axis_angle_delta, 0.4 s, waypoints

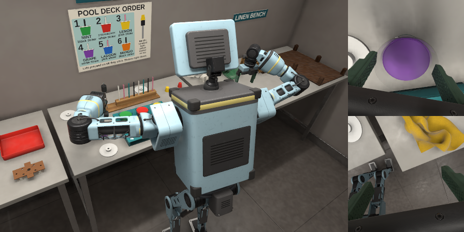R 332 -413 264, 0 0 -100, 0 -100 0, 110. L 386 473 67, 0 0 -100, 96 -27 0, 91. Base. Camera -726 571 1086, 69 -34 -64, -38 -92 9

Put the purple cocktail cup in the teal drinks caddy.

right position: 0.0 0.0 0.0
left position: -0.2 -0.6 2.2; rotation: -0.50 -0.85 -0.16 0.1; gripper: 8.0
base: 0.0 0.0 0.0
